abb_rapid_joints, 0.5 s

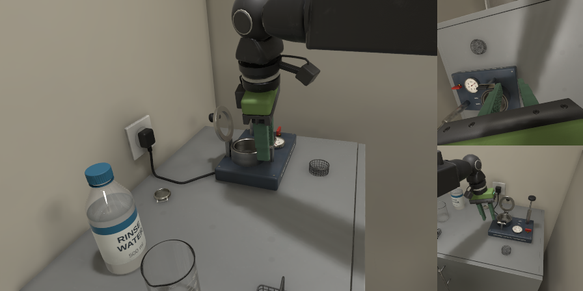R joints 65 177 -12 -85 -25, 311 -674 963, -14 -17 -97, 62 75 -22, 36. Torso joints 713. Camera 554 -229 1239, -27 -84 -47, -93 35 -9
MoveAbsJ [64.7,176.8,-11.8,-84.6,-24.6], vmax, fine, tool0;
g_MoveTo 36.3;
Set_torso [712.8];

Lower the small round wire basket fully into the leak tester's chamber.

MoveAbsJ [78.0,171.8,-1.7,-88.9,-38.6], vmax, fine, tool0;
